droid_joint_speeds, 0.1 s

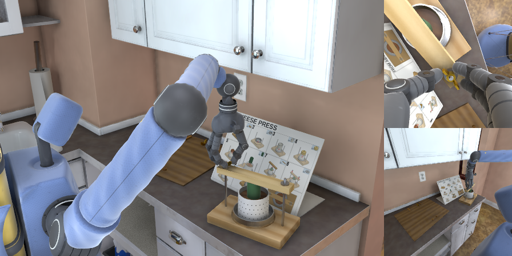R joints 155 32 -125 110 -79 51 -10, 616 -200 1140, 0 0 -100, -97 25 0, 22, tips 0 -20 177, 15 17 178, -15 32 179. Torso joints 445. Base. Camera -94 -1353 1826, 41 83 -39, 89 -46 -3

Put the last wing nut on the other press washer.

[0.13, -0.09, -0.15, -0.04, 0.11, 0.11, -0.02, 0.86, 0.000, 0.000, 0.000, 0.000, 0.000, 0.000, 0.000, 0.000, 0.000, 0.003, 0.000, 0.000, 0.00]
